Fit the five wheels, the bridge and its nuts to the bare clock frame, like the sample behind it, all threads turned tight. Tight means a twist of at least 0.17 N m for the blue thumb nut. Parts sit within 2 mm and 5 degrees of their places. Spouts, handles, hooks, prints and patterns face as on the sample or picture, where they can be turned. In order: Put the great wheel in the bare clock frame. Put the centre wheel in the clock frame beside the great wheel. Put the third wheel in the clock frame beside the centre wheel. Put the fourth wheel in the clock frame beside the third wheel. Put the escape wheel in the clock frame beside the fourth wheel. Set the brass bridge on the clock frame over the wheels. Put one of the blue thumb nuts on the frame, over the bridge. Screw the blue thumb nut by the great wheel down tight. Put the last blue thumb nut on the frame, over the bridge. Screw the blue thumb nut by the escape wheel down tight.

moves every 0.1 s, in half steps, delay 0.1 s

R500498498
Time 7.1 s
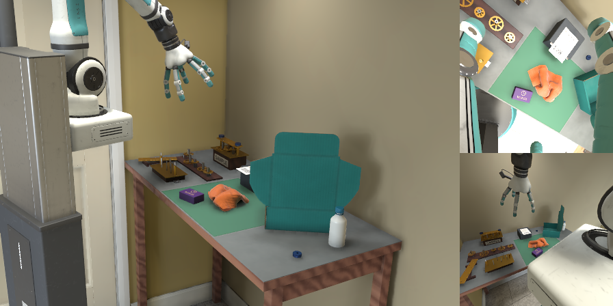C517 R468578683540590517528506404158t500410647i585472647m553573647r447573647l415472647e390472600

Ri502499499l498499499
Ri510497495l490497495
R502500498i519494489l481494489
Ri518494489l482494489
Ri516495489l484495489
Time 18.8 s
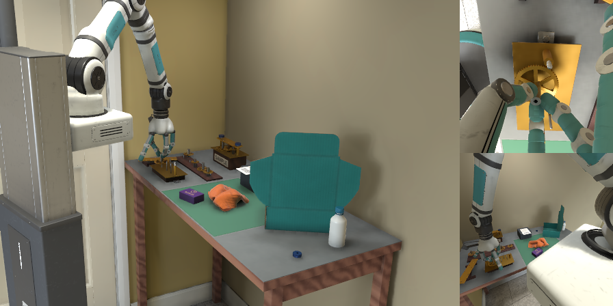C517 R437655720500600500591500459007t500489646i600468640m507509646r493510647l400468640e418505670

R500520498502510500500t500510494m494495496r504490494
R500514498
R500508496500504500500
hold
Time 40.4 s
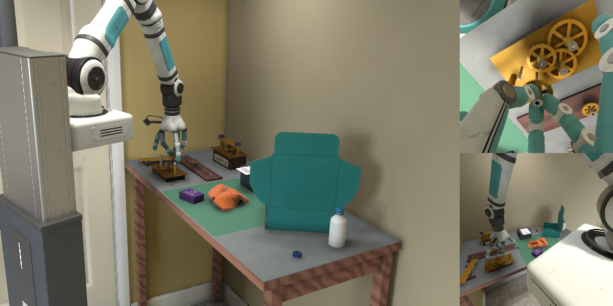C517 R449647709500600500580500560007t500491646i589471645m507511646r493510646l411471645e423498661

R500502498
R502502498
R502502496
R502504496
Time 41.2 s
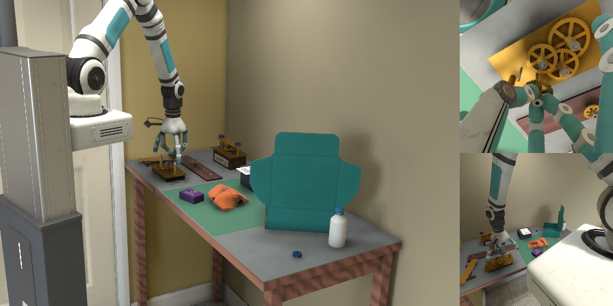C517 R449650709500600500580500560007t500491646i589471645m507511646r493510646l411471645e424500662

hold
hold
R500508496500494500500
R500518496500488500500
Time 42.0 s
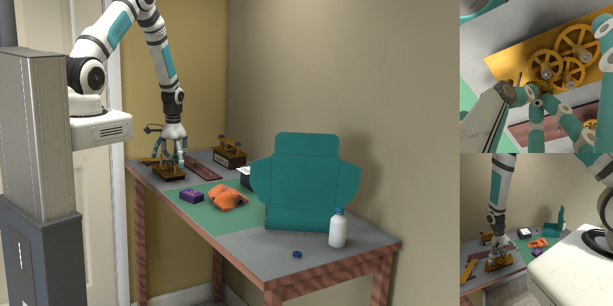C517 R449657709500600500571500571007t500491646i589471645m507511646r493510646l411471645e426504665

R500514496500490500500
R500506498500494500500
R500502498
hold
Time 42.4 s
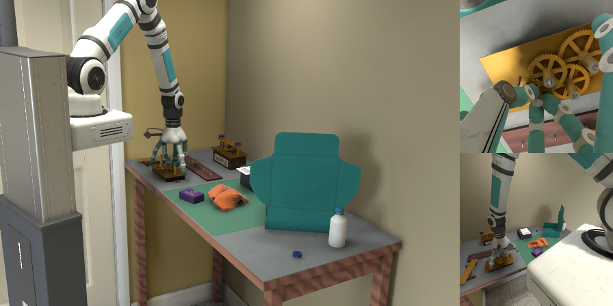C517 R449659709500600500567500574007t500491646i589471645m507510646r493510646l411471645e427506667

hold
Rt500506497m495494496r506496497
Rt500502499m498498499r502499499
Rt500499500m500501500r500501500
hold
Rt500499500m501501500r500501500
R500496496t500499500r499501500
R500484496t500496500i502499499m502503500r498503500l498499499
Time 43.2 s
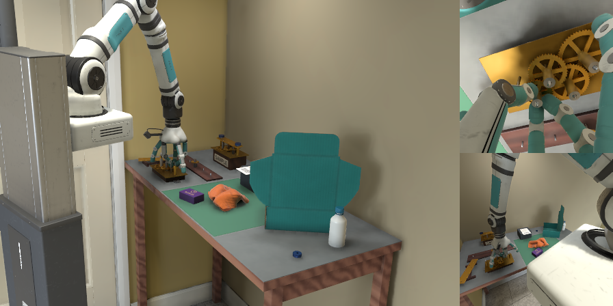C517 R449659709500600500567500574010t500489647i589471645m508512647r492512647l411471645e427506666

R502470500t500491500i509497496m504505500r496505500l491497495
R508466510500494500500t500490500i513496493m505506500r495506500l487496492
R518474522500486500500i513496492r497504500l484495490
R535486547500476500500i513496491m502502500l487496491
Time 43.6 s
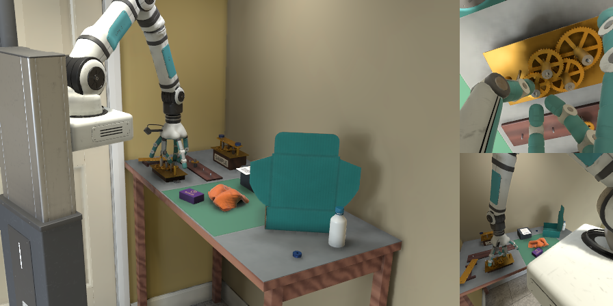C517 R450653711500600500565500576025t500480647i598468640m512517646r488516646l402468640e426503664

R551494567500466500500i511496492l489497492
R559498579500460500500i508497493l495498495
R559500579500458500500i504499496
R551508567500464500500i503499497l496499496
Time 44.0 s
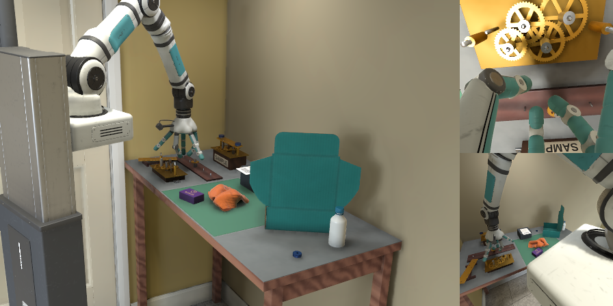C517 R462652726500600500543500590028t500478647i610464632m513518646r487518646l391465633e431512670

R539518549502472500500l496499496
R522524526502484500500i504499496l494498494
R508522510
R502512500i503499497l496499496
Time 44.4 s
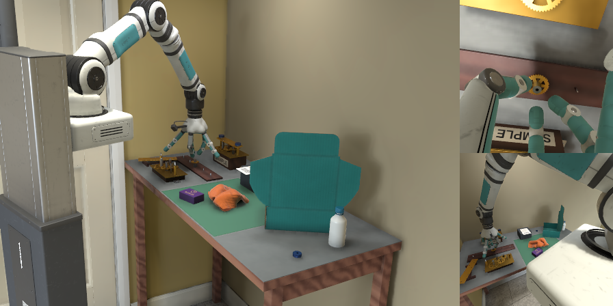C517 R469657735499600500526500597028t500478647i611464631m513518646r487518646l391465633e434521674

Ri502499498l496499496
hold
R500498498i503499497
R500500498t500502500i502499498m499499500r501499500l497499497
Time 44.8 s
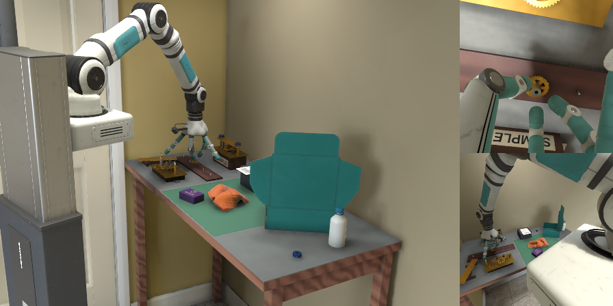C517 R469658736500600500526500596028t500478647i611464631m513518646r487518646l390465632e434521674

R500506498t500505500m497496500r503496500
R500512498t500508500m495493500r505493500
R500514498t500505500m497496500r503496500
R500514498t500505500m497496500r503496500
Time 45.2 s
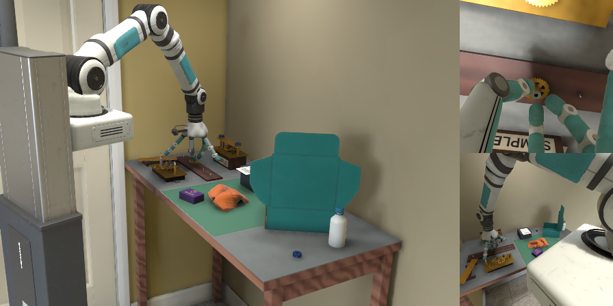C517 R469661736500600500526500596015t500485647i612463630m510513647r491513647l391465632e434523675

R500508496500498498500t500501499i501500499m499499499r501499499
Rt500504498i500501500m497496498r503496498l498499498
Rt500506497i496502504m496495497r504495497l502500502
Ri494502505l505501504
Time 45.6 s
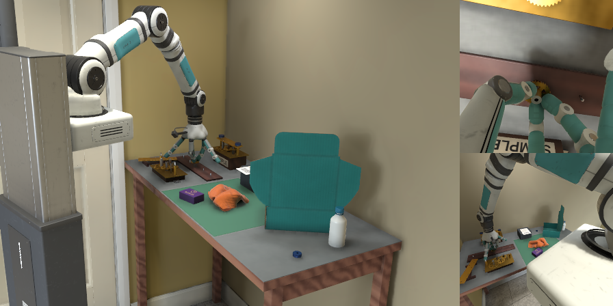C517 R469662735500600500526500597009t500488645i609465633m507510646r493510646l391465633e434524675

R500498498i493502505l506502505
R500494498i494502505l506502505
R500478498i494502504l505502504
R500460496500498500500i494502504
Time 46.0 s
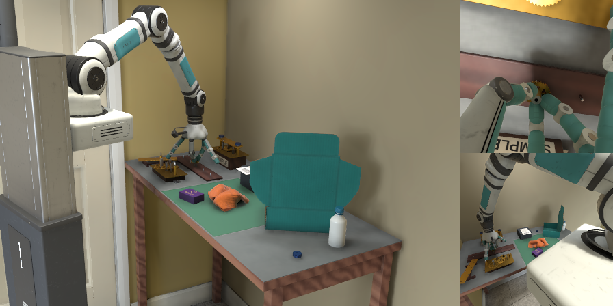C517 R469660736501600500526500597008t500488646i602467638m507510646r493510646l398467639e434523675

R494442490500486502500
R488434480500470502500i495501503
R483444468500446500500
R475460458500426500500i496501502l501500500
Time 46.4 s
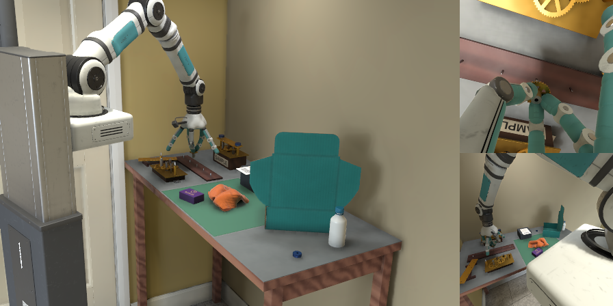C517 R467648732500600500502500600008t500488646i596469642m507510646r493510646l400468640e431512670

R471474451500414500500
R469484449500410500500
R469492449500408500500i497501501l504501502
R469496447500408500500t500505497l506502503
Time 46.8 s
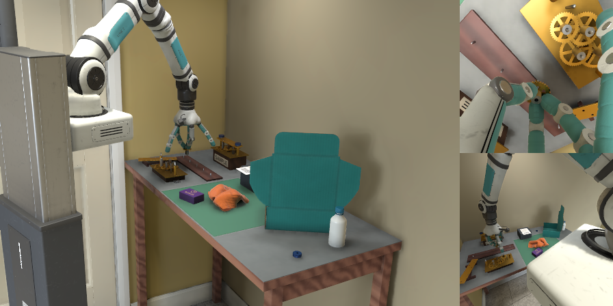C517 R460645722500600501440500580008t500488646i593470644m507510646r493510646l402468640e428504664

R469496447498408500500i497501501l506502503
R469496449498408500500i498501501l505502503
R469498449500410500500l505502502
R471500449500412500500
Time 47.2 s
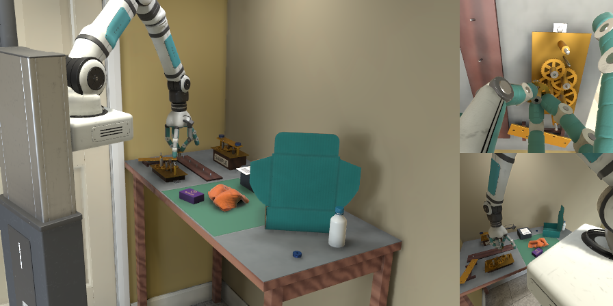C517 R453644711500600500403500524008t500489645i589471645m507510646r493510646l409470644e425498660

R475500456500424500500
R479500466500438500500
R484506476500456500500
R492510486500474500500
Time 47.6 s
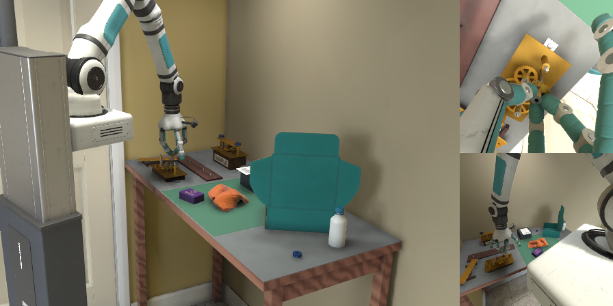C517 R448645704500600500403501476008t500489645i589471645m507510646r493510646l411471645e423495657

R498508492
hold
R500498496
R500498496500500500500
R500498498
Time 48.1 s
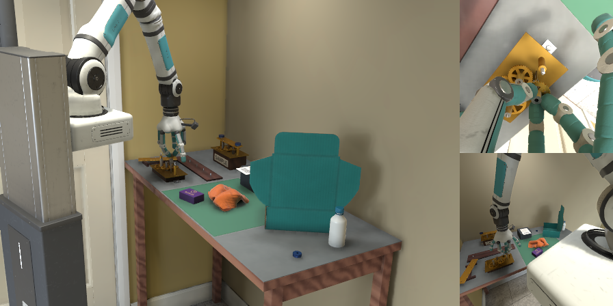C517 R448647703500600500404500472008t500489645i589471645m507510646r493510646l411471645e423496658

hold
R498500498
R496502498
R496502498
R498504498
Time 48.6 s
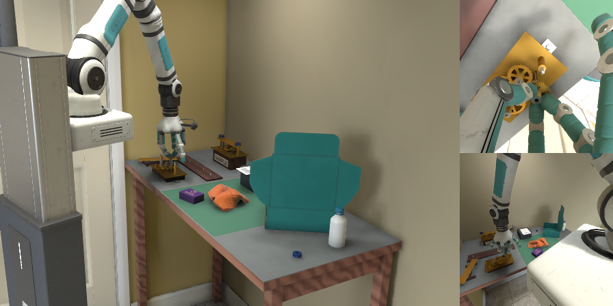C517 R448647703500600500404500472008t500489645i589471645m507510646r493510646l411471645e423496658

R498504498
R500504498
R500504498
R500502496
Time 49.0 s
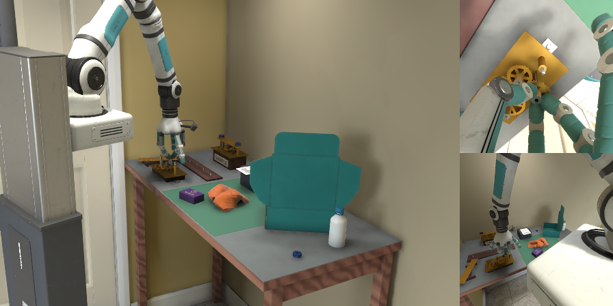C517 R447649703500600500404500472008t500489645i589471645m507510646r493510646l411471645e424497659

hold
hold
hold
R500508498
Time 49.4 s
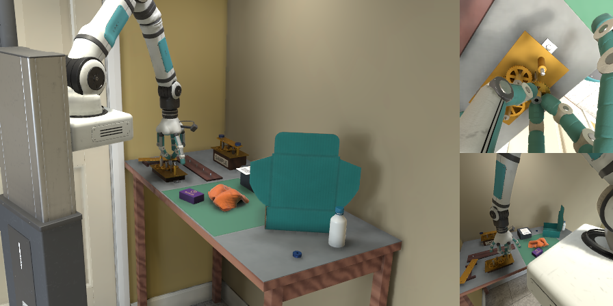C517 R447649703500600500404500472008t500489645i589471645m507510646r493510646l411471645e424497659

R500518498500502500500
R500526498500504500500
R500528498502506500500
R500524498502506500500
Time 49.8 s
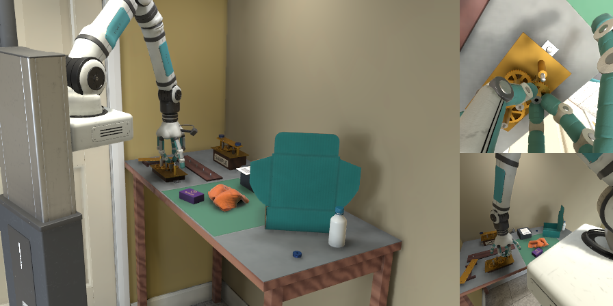C517 R448654703500600500403500474008t500488645i589471645m507510646r493510646l411471645e425501662

R500520496500504500500
R500514498500502500500
R500508498
R500502496
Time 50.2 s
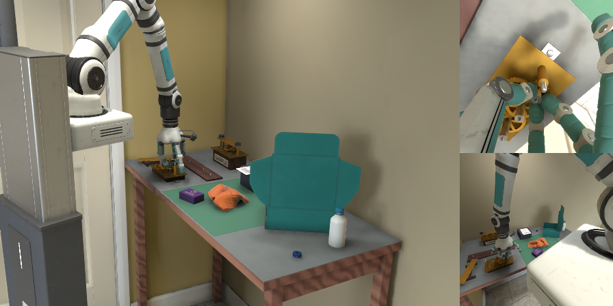C517 R448658703500600500403500476008t500488645i589471645m507510646r493510646l411471645e426503664

hold
hold
hold
Rt500502499m498499499r502498499
Rt500500501m500499500r500499500
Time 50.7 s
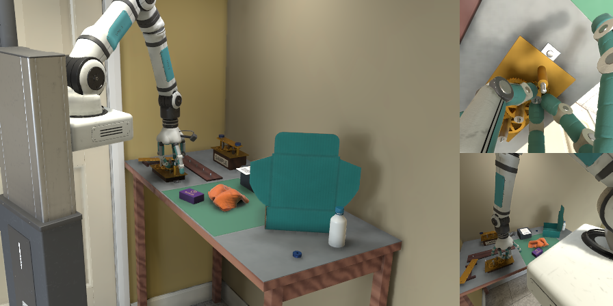C517 R448658703500600500403500476008t500488645i589471645m507510646r493510646l411471645e426503664

Rt500499500m500501500r500501500
R500500498m501501500r499501500
Rt500499500m501501500r499501500
R500498498t500498500i502499499m501502500r499502500l498499499
R500482498t500494500i504499498m504505500r496505500l496499498
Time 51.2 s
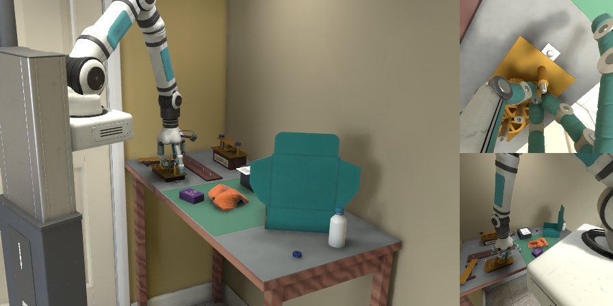C517 R448658703500600500403500476011t500487646i589471645m508511646r492511646l411471645e426503664

R500466500500502500500t500489500i513496493m506508500r494508500l486496493
R504466514500514500500t500488501i513496492m507510501r493510501l484495491
R509476536500532500500t500488501i513496492m507510501r493510501l487496492
R517488568500556500500t500489501i512496491m507510501r493510501l490496492
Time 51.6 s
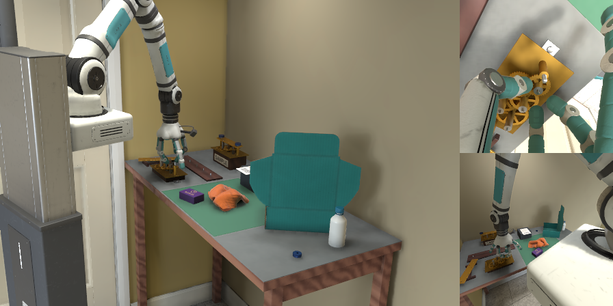C517 R448652706500600500401500484032t500475646i601467639m514519646r486519646l397467638e425500662

R516496592500576500500t500489500i509497492m507510500r493510500l492497493
R496498598500584500500t500490500m506508500r494508500
R472498593502586500500t500494500i503499497
R452498589502586500500i502499498m502503500
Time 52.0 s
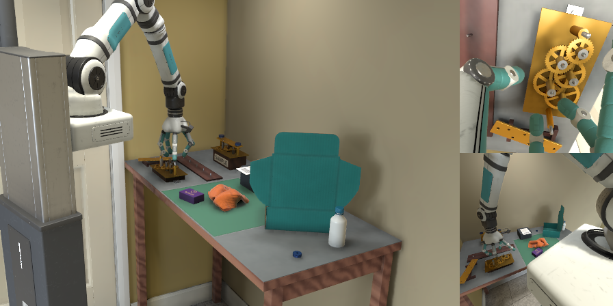C517 R449651725500600499408500539058t500462647i609465633m522530646r479530646l389464630e423508671

R440498585502586500500
R434504583502586500500i504499496r499501500l499500499
R430514583502584500500
R441532571502572502500
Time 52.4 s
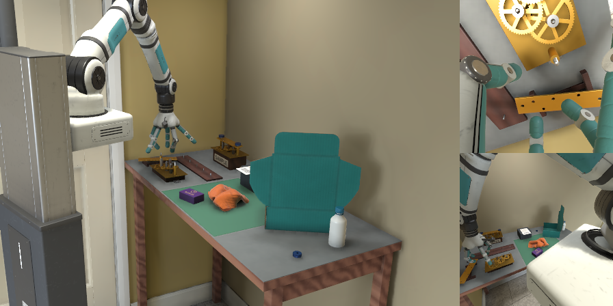C517 R436652745500600500450500587062t500461647i609465633m523532646r477532646l388464630e415516679

R457550549502554502500
R478552526502532500500
R492540508
R498522500502502500500
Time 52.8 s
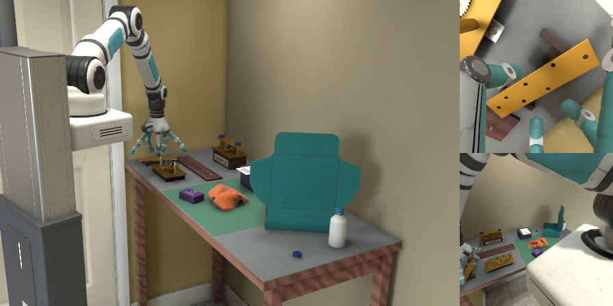C517 R428663755500600500482500598063t500461647i609465632m523532646r477532647l387464629e412527685

hold
hold
Rt500501500
R500504498t500504500m498497500r502497500
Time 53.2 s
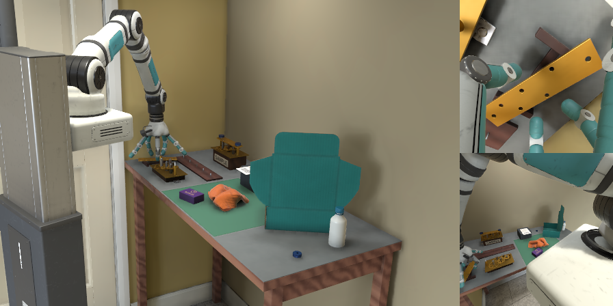C517 R428665755500600500483500598063t500461647i609465632m523532646r477532647l387464629e412528686

R500512498t500505500m497496500r503496500
R500516496t500505500
R500514496t500505500m497496500r503496500
R500506498t500505500m497496500r503496500
